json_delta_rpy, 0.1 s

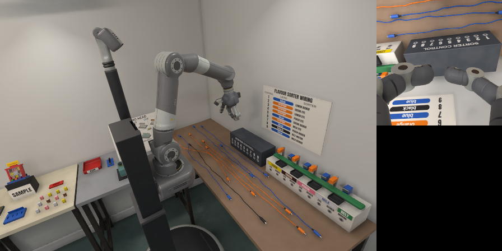R 552 96 335, 13 -5 -99, 23 97 -2, 12, tips 0 -19 158, 30 125 157, 0 17 160, -30 125 157. Base. Camera -148 -779 882, 36 82 -45, 88 -46 -14

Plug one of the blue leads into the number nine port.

{"arm": {"position": {"x": 2.2, "y": 15.4, "z": -12.7}, "rotation": {"roll": -0.6, "pitch": -1.5, "yaw": -3.3}}}
